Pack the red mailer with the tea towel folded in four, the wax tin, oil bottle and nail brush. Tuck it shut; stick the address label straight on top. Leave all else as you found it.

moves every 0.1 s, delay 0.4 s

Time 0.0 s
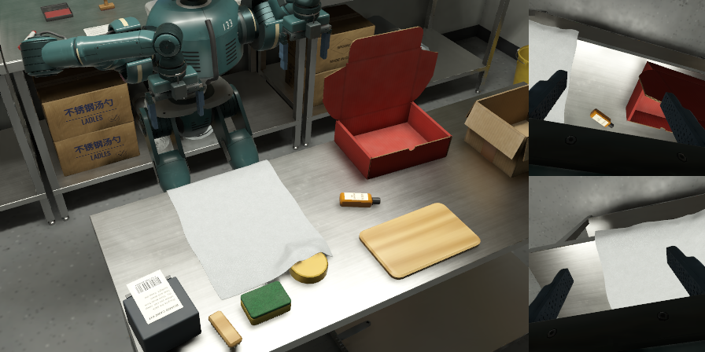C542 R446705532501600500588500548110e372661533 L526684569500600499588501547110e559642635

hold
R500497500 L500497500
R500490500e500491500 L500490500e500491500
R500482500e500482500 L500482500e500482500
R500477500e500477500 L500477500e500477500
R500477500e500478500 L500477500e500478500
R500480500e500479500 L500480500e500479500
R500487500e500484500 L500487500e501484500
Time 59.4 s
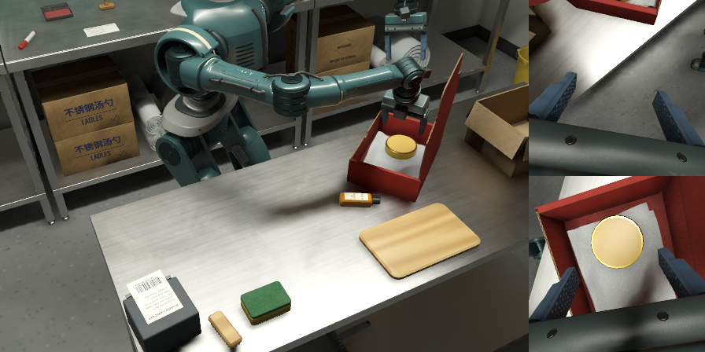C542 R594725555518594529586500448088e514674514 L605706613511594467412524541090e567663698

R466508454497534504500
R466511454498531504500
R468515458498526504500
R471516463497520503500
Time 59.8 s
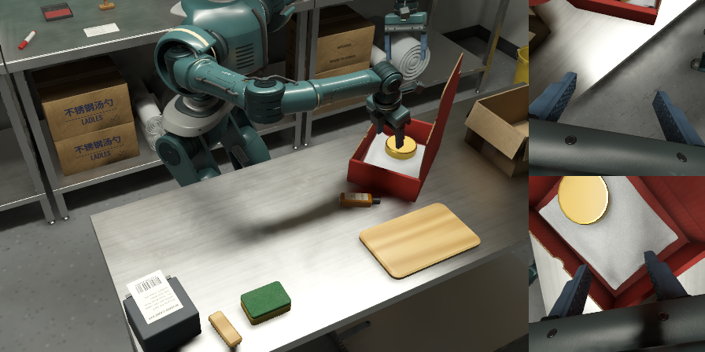C542 R581723536523596518552503415063e499668498 L605705613511594467412524541090e567663698

R478513473498514502500e481501491
R486509482499508502500e488499495
R494504492499504501500
hold
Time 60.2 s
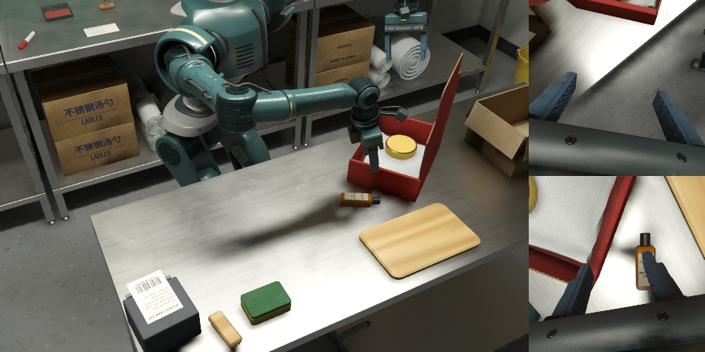C542 R567728517523597504509502400058e484667488 L605705613511594467412524541090e567663698

R500500500500500500500
hold
hold
R499506500
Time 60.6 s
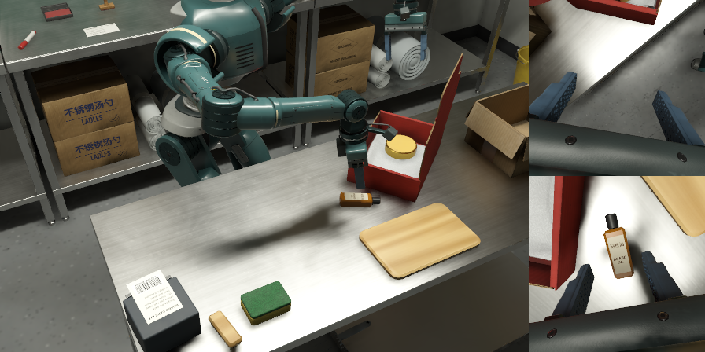C542 R560732509521598499495500400058e478667486 L605705613511594467412524541090e567663698

R498514500
R496525499
R496532499500499500500
R498532500
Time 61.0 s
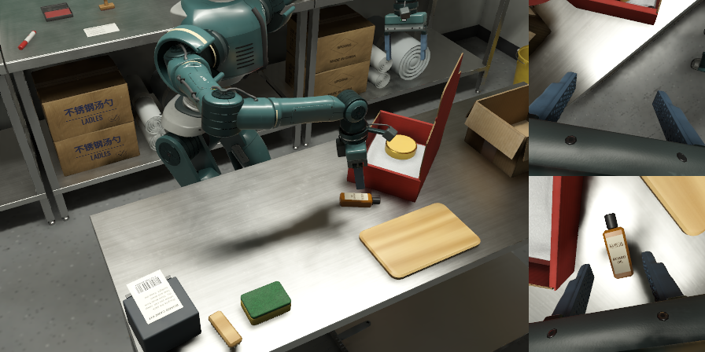C542 R560732509521598499495500400058e478667486 L605705613511594468412524541090e567663698

R502528500
R504522500
R503517500
R502509500
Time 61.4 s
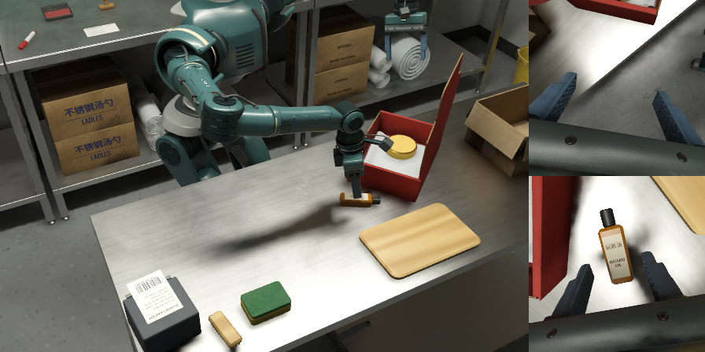C542 R559741509521598499495500400058e478672485 L605705613511594467412524541090e567663698

hold
hold
R500499500500500500460
R500500500500500500460
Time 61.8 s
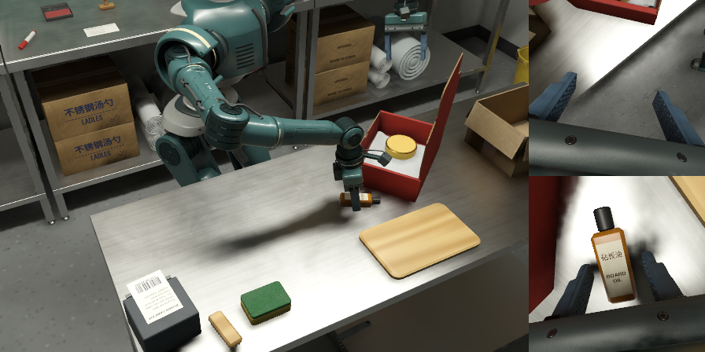C542 R560751509521598499496500400058e480676486 L605705613511594468412524541090e567663698

R500500500500500500460
R500500500500500500460
R500500500500500500465
hold
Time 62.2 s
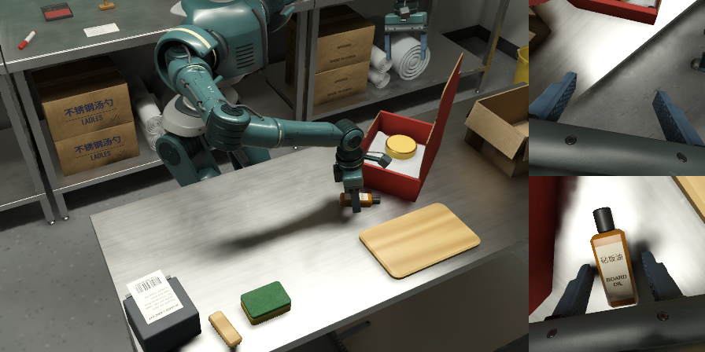C542 R560752509521598499496500400053e481676486 L605705613511594467412524541090e567663698

hold
hold
R498493500
R497486500
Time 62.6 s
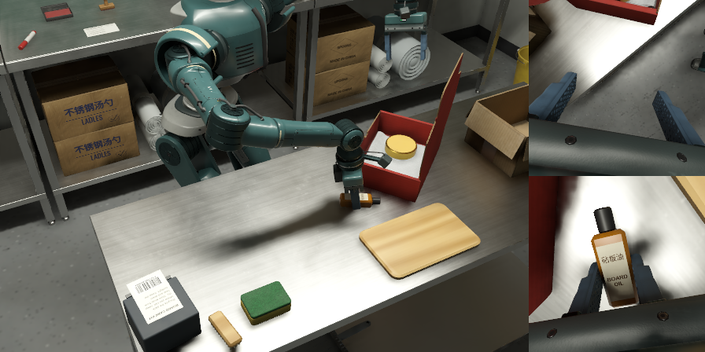C542 R560752509521598499496500400033e481676486 L605705613511594468412524541090e567663698

R496476501
R495470501500501500500e494484499
R497463503500503500500
R501460506500505500500
R508457512500508500500
R513457519500510500500
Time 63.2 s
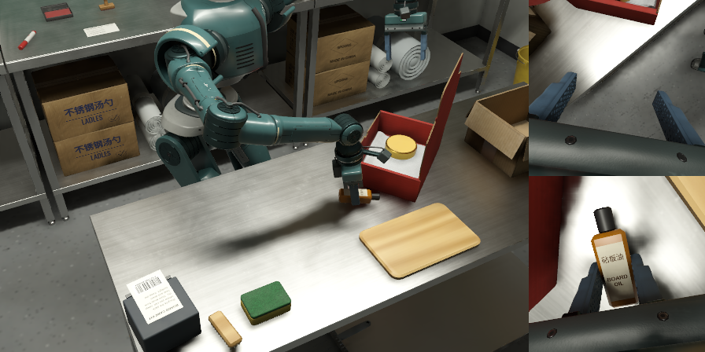C542 R559747509521598499496500400033e479674485 L605705613511594468412524541090e567663698

R521469530500512500500
R527484539500513500500
R531495544500512500500e543491528
R532500545500511500500e542492532
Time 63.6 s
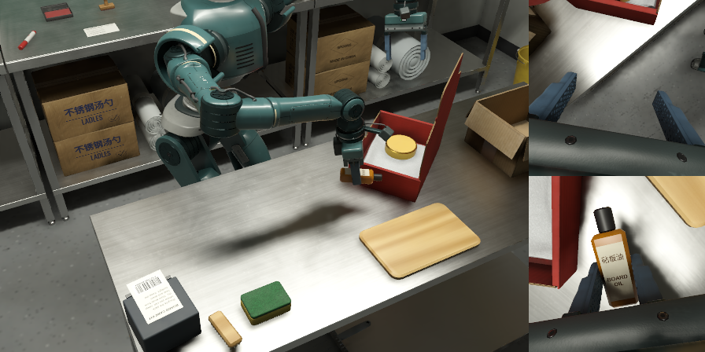C542 R559730511521598498488500401033e478667486 L605705613511594468412524541090e567663698

R531503544500510500500
R530506543500509500500
R527514536500508499500
R523522526500506499500
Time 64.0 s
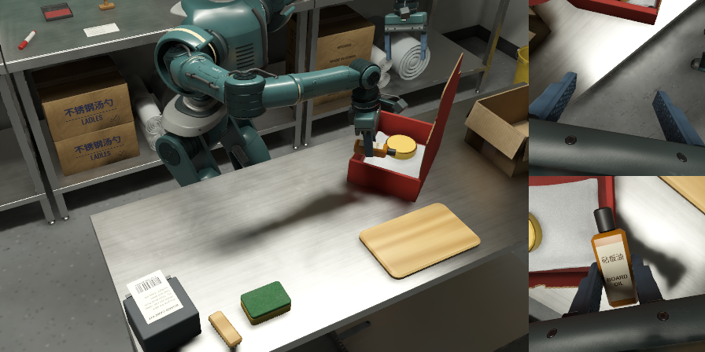C542 R569721526520598494471500404033e493661495 L605705613511594468412524541090e567663698

R518530511500504499500
R513534501
R508533496500500500500
R505529497
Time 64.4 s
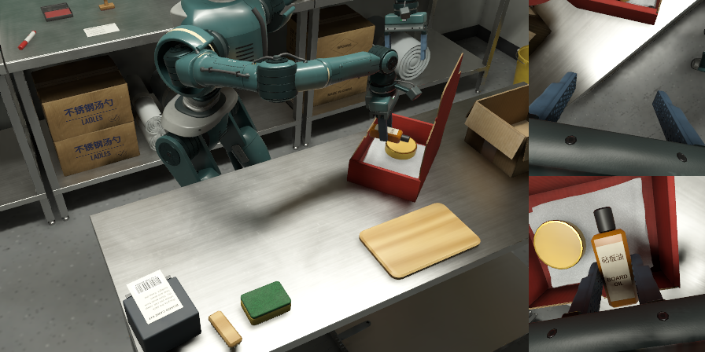C542 R582725544518598491458500409033e509661510 L605705613511594468412524541090e567663698

R504523498
R502519499
R500515499
R499512500
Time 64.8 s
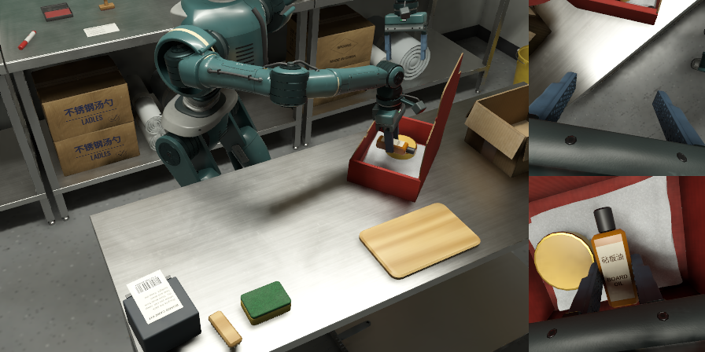C542 R588738546518598491455500411033e514669515 L605705613511594468412524541090e567663698

R500506500
R500502500500500500514
hold
hold
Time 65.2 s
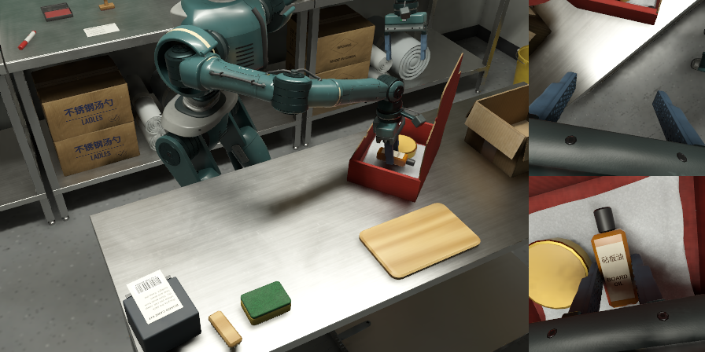C542 R589747546518598491455500411033e515674516 L605705613511594468412524541090e567663698

hold
hold
hold
hold
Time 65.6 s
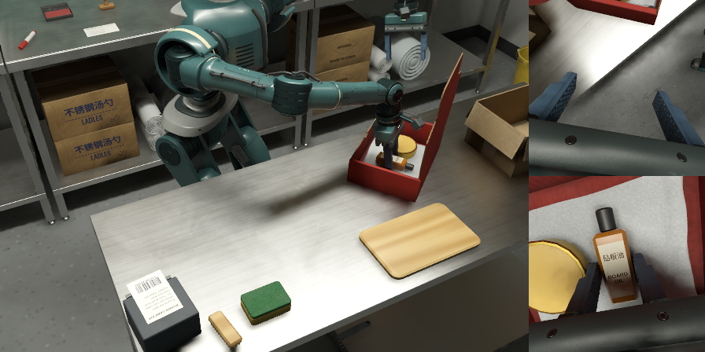C542 R589748546518598491455500411043e516675516 L605705613511594467412524541090e567663698

R500492500
R500484500
R498473501
R495465502
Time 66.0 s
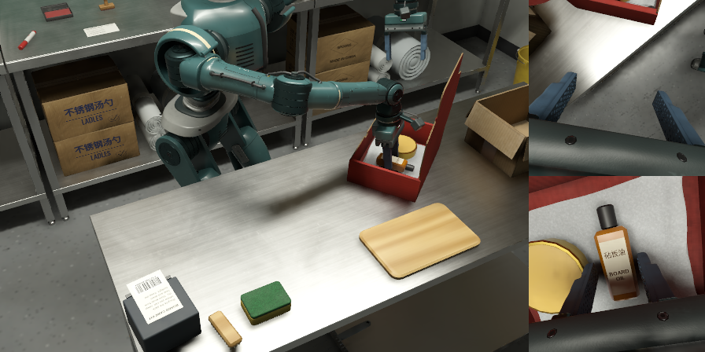C542 R589748546518598491455500411047e516675516 L605705613511594467412524541090e567663698

R491455502
R485452499500501500509
R477462484500503500500e478474480
R469477469500504500500
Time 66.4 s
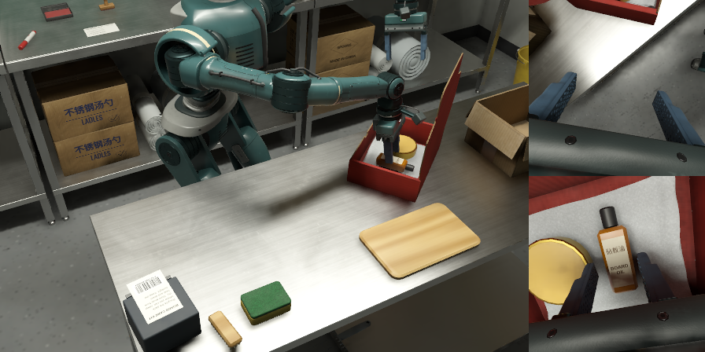C542 R589742546518598491455500411047e515672515 L605705613511594467412524541090e567663698

R465491458500505500500
R465499454500505500500
R466502454500505501500
R466502454500505501500
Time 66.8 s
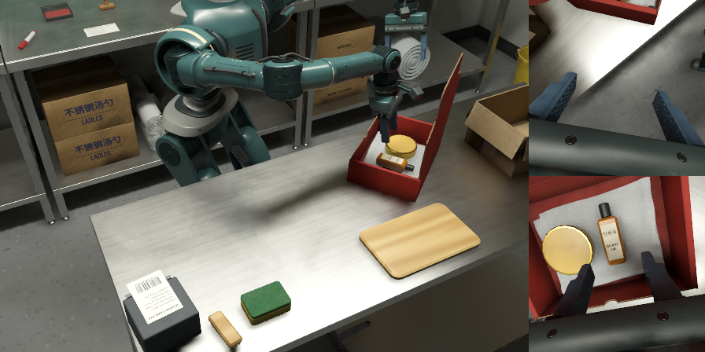C542 R582724544519598490453500411056e509661510 L605705613511594467412524541090e567663698

R465502454500505501500
R465502453500505500500e458502479
R465501454500506500500
R465501454500506501500
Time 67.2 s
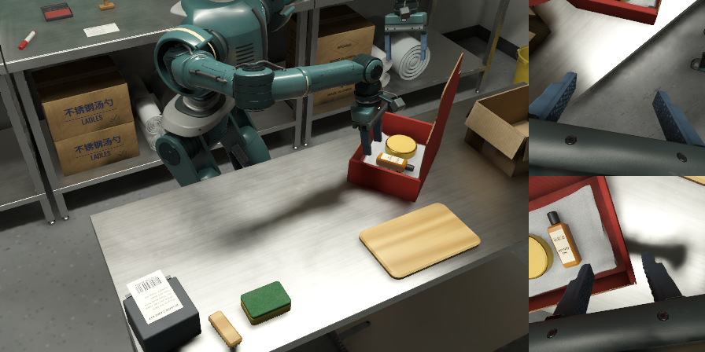C542 R568722526518598489447500415056e493659495 L605705613511594467412524541090e567663698

R465502454500505501500
R466502454500505500500
R465502454499505500500
R464502454499505501500
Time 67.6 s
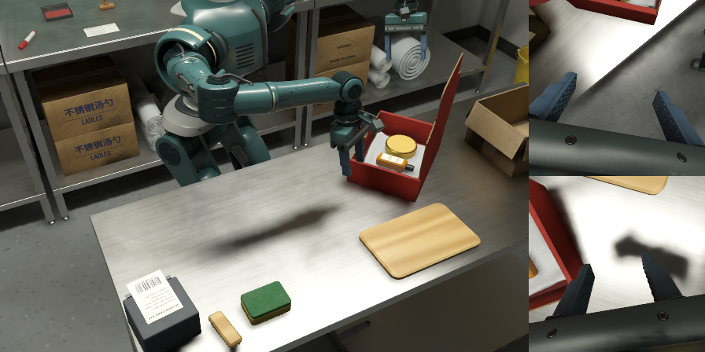C542 R553723506517598488441501419056e474661486 L605706613511594467412524541090e567663698

R465502454500506501500e464508498
R465501454500506500500e466507500
R465501455500505500500
R465502455500505501500
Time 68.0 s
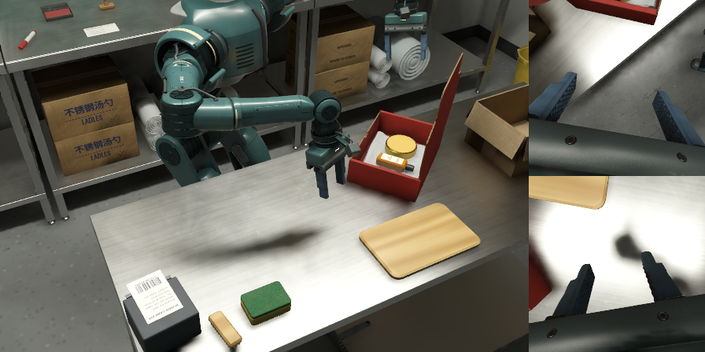C542 R537723484516598486434500425056e452667480 L605705613511594467412524541090e567663698

R465503455500505501500
R465503455500505500500
R465505455500504500500
R465506455500504500500
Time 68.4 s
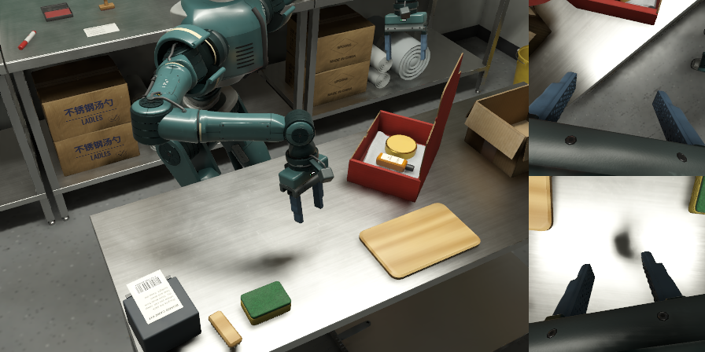C542 R524724467515598486429501429056e441669480 L605705613511594467412524541090e567663698

R466507455499504500500
R466507456499503500500
R466508456500503500500
R466508456500503500500
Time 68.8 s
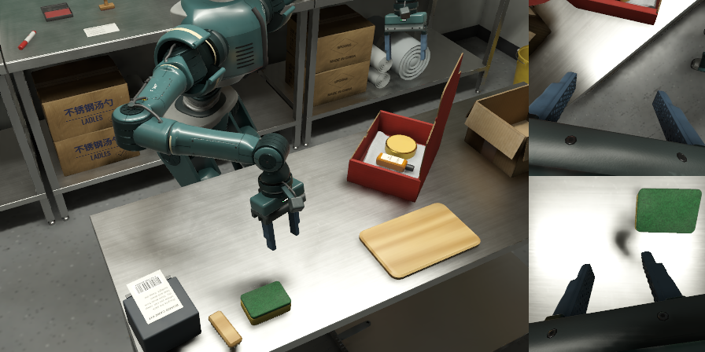C542 R510725447514598485425501434056e432674482 L605705613511594467412524541090e567663698

R468508458500503500500
R471507462499503500500e510496498
R478505471
R487501481499501500500
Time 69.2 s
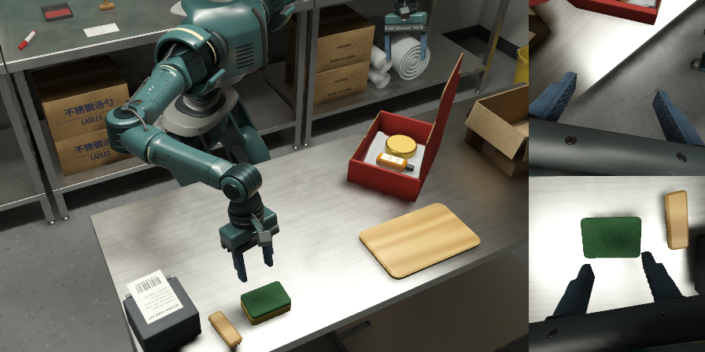C542 R495728428513598484421501438056e428676482 L605705613511594467412524541090e567663698

R494501492
hold
hold
hold
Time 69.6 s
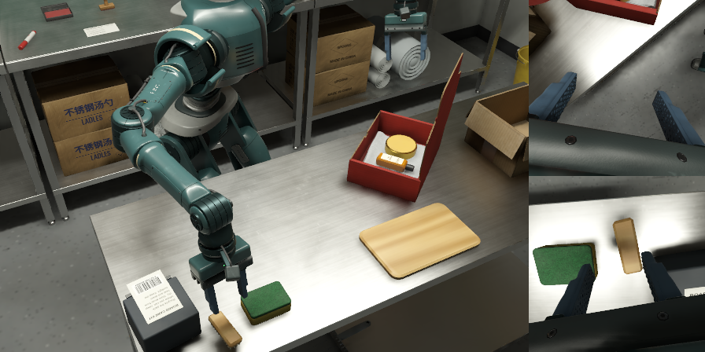C542 R483731412513598483419500441056e432675481 L605706613511594468412524541090e567663698

R499507500
R499515500
R499525501
R500531501
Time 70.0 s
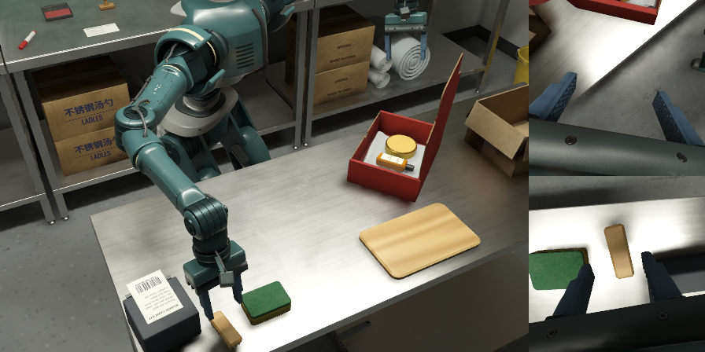C542 R482732410513598483419500442056e433675481 L605705613511594467412524541090e567663698

R500531499
R501527497
R502522497
R503517498
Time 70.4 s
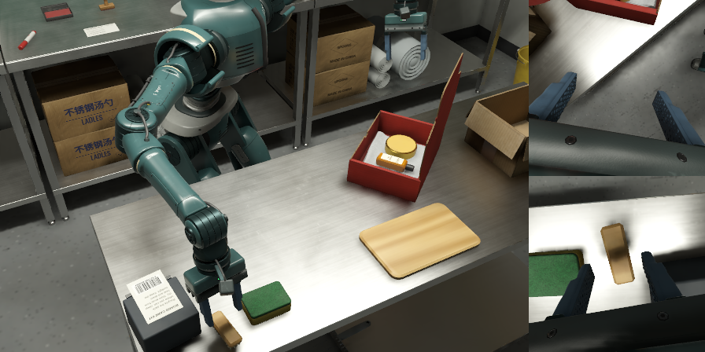C542 R481741410512598483419500442056e433677481 L605705613511594467412524541090e567663698

R501509498
hold
hold
R500500500500499500460
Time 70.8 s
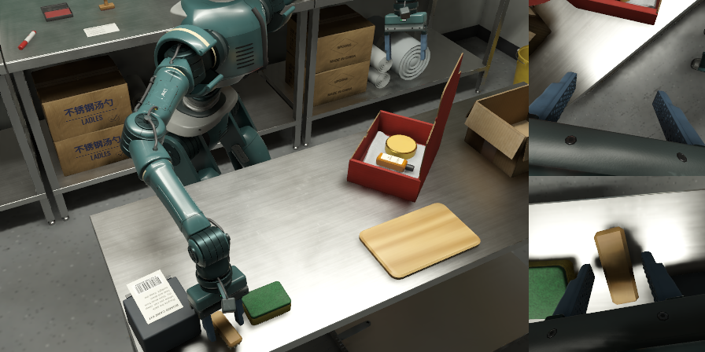C542 R482751409512598483419500442056e437679480 L605705613511594468412524541090e567663698

R500500500500500500460
R500500500500500500460
R500499501500500500460
R500500500500500500467
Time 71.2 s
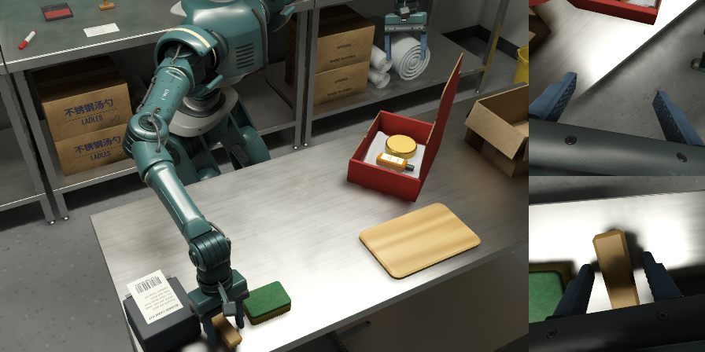C542 R482752409513598483419500442055e437679480 L605705613511594467412524541090e567663698

hold
hold
hold
R499493502
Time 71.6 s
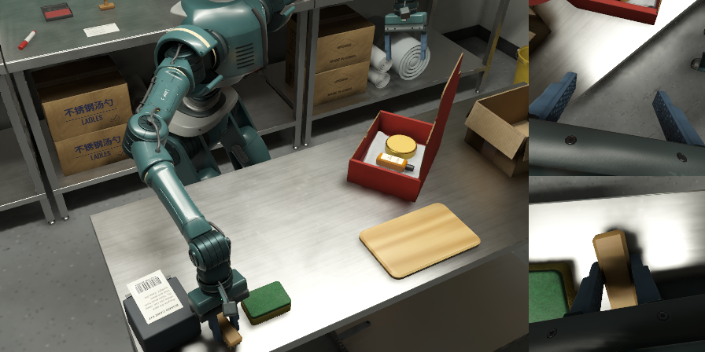C542 R482752409513598483419500441031e437679480 L605705613511594468412524541090e567663698

R498485503
R498476505
R500471509
R509472518500499501500
R518476526500498501500
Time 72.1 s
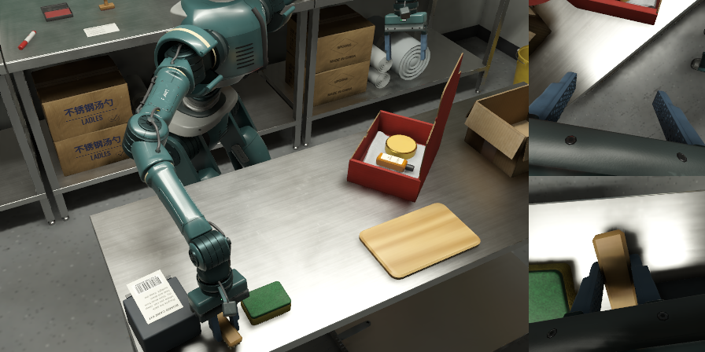C542 R482751409512598483419500441031e437679480 L605705613511594468412524541090e567663698

R527479533500497500500
R533481538501496500500
R535482541501496500500
R535483541500496500500
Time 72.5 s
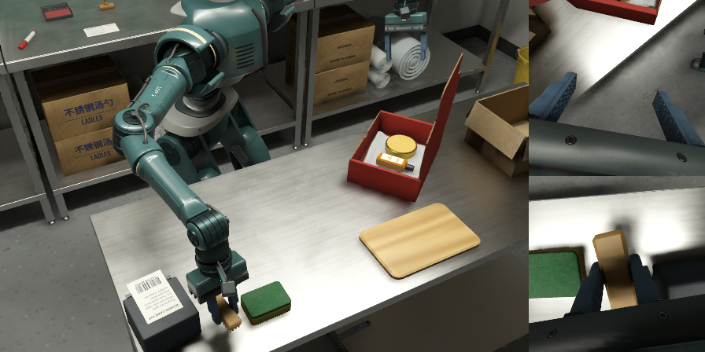C542 R483740414512598483419500441031e430677482 L605705613511594468412524541090e567663698

R535483540500496500500e506492500
R535483541500496500500
R535484541501496500500
R535486542501495500500
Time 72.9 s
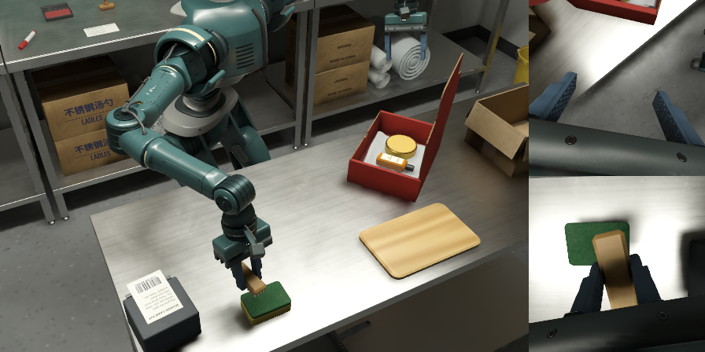C542 R496731429513598484423500437031e428676482 L605705613511594468412524541090e567663698

R536490542500495500500
R536493542500495500500
R537497542500494499500e527487498
R537499543500494499500
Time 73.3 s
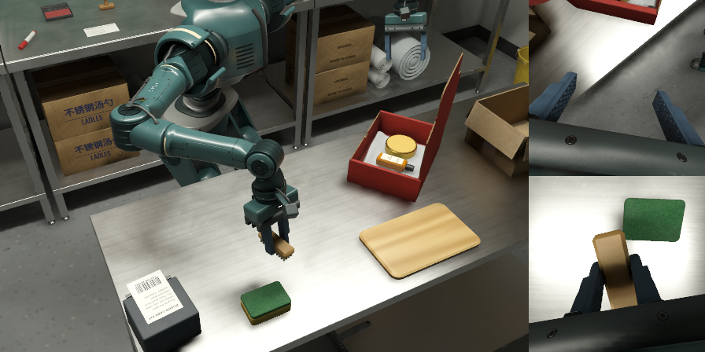C542 R510724447514598484426499432031e432673482 L605705613511594468412524541090e567663698

R537499543500494500500
R537500544501494500500
R537500543501495499500
R536500543500495499500
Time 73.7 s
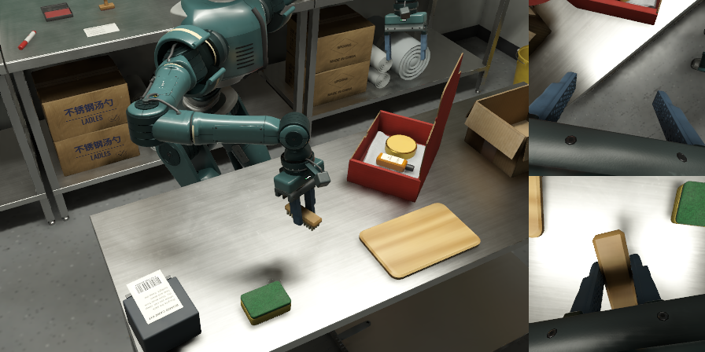C542 R525721465515598485432499427031e442669480 L605705613511594468412524541090e567663698

R536500543500494500500e541488509
R536501544500494500500
R537501543500495500500
R536503543501495499500
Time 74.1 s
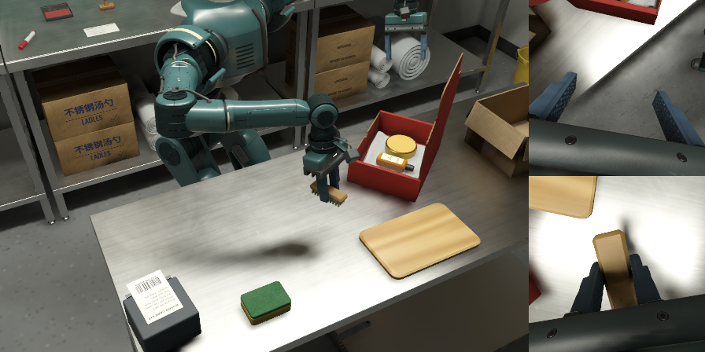C542 R540721484516598487438500422031e457665481 L605705613511594468412524541090e567663698

R536503544501495499500
R536503544500495500500
R536502544500495500500
R536503542500495499500e539499528
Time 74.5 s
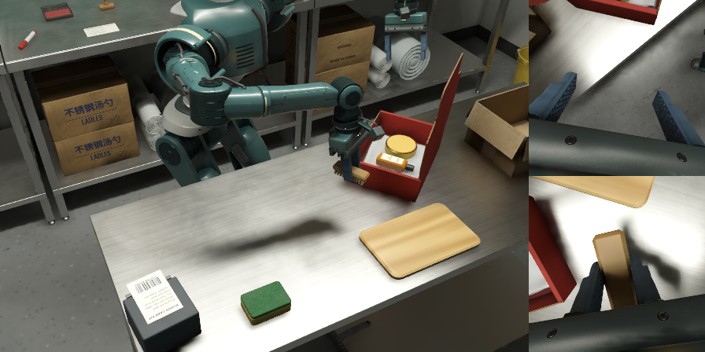C542 R557722504517598488445499416031e479661488 L605705613511594468412524541090e567663698

R533509536500496499500
R529517529500497500500
R521527516
R514534503
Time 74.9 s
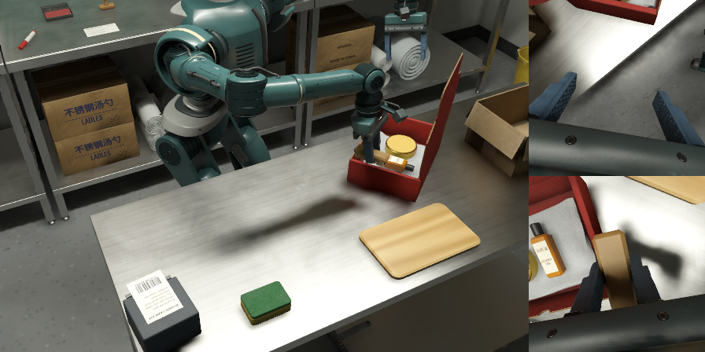C542 R572723523518598490451500413031e497661498 L605706613511594468412524541090e567663698

R509535496
R507531496
R504525498
R501520499
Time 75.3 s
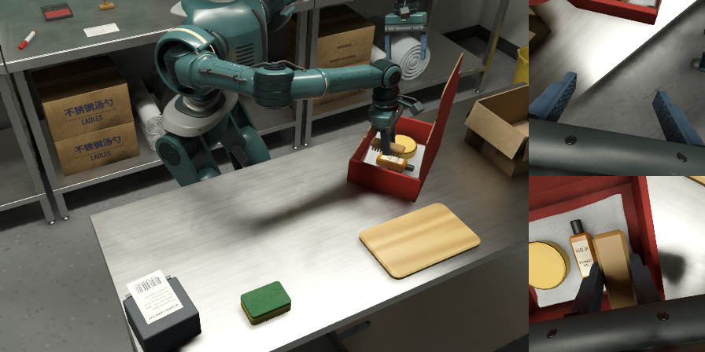C542 R582730533518598490455500411031e506664506 L605705613511594468412524541090e567663698

R500515499
R500511499
R500507500
R500503501500499500514
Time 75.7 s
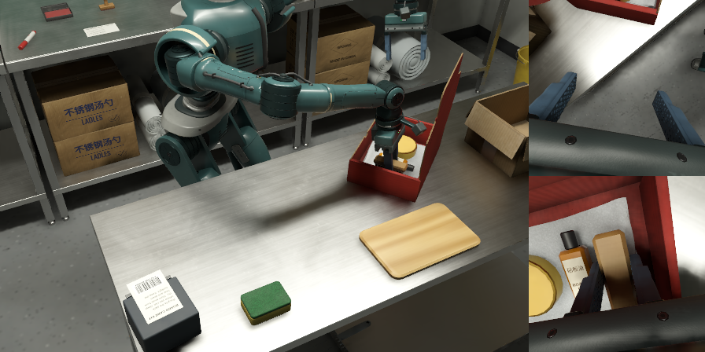C542 R586743532518598491455500411031e509672507 L605705613511594468412524541090e567663698

hold
hold
hold
hold
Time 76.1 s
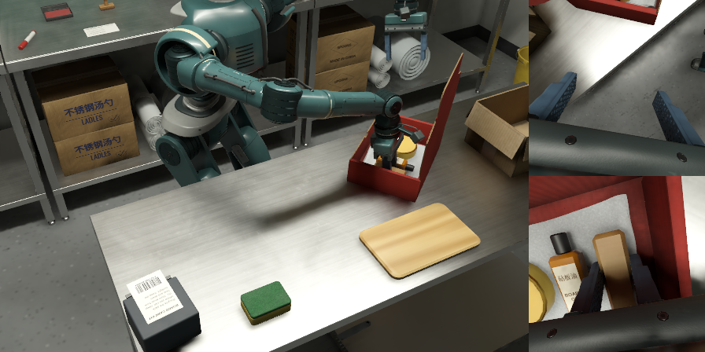C542 R586748532518598491455500411031e509675507 L605705613511594468412524541090e567663698

hold
R500492499 L499499498500497503500
R500483500 L498498494500493507500
R498472501 L496496489501488512500
R495463502 L494494486501483517500
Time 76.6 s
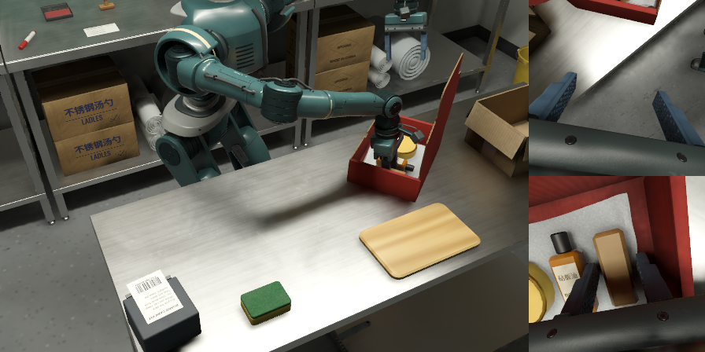C542 R586748532518598491455500411045e510675508 L605705613511594468412524541090e567663698

R492453501500499499500 L493492482501479521500
R490448498499498497460 L493491481501477522500
R490449486498493491460e472472481 L494491480501477522500
R491453473497488485460 L494491480501477522500
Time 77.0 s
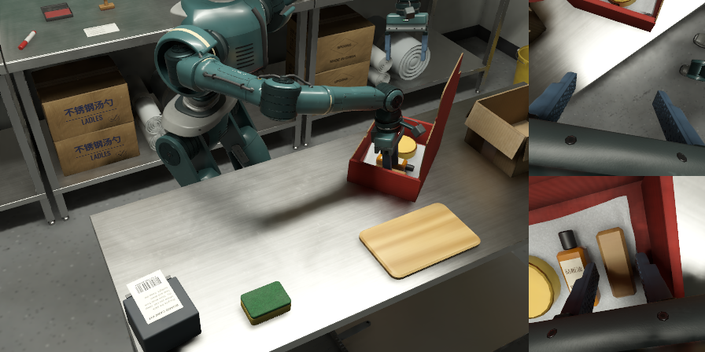C542 R585742532518598491455500411045e509671507 L604705611504595469407515533090e569662695

R495459461496484480500 L493491479501477523500
R499466454496482478500 L493491479501477523500
R507475449496481478500 L494490479501477522500e504498484
R514482448496482479500 L495490479501478522500e503498485
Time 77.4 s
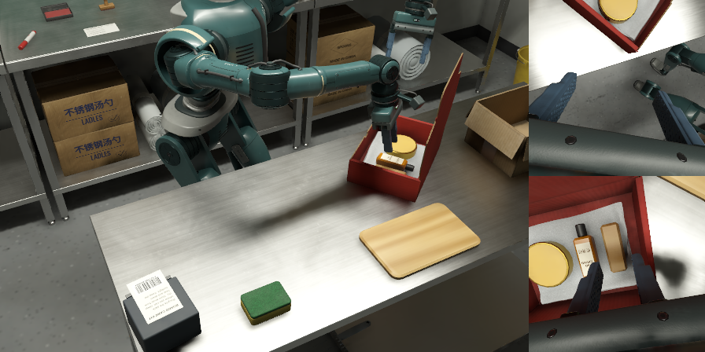C542 R582721530525596490460501408031e501660502 L602701603484593468401484501090e573660685

R519491450496484481500 L495490478501477522500
R520496455496486483500 L496491478501477523500
R516499466497489487500 L497489479501477522500
R510499478498493491500 L500488481501477522500
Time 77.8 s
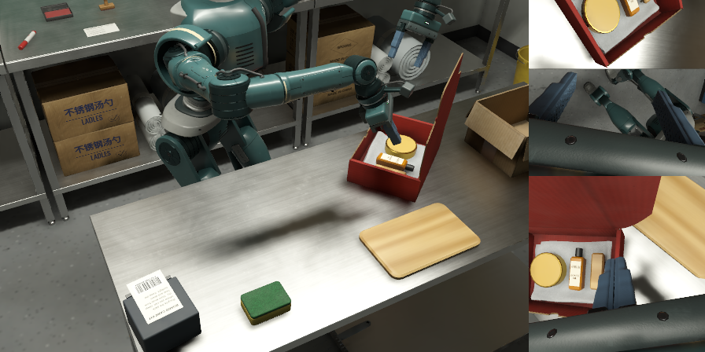C542 R581706512555583496485505401000e481660488 L599697594466585460417453470090e575660677

R505499489 L505487482501477522500
L512486484501477523500
L518484486501477523500
L522484489501477522500
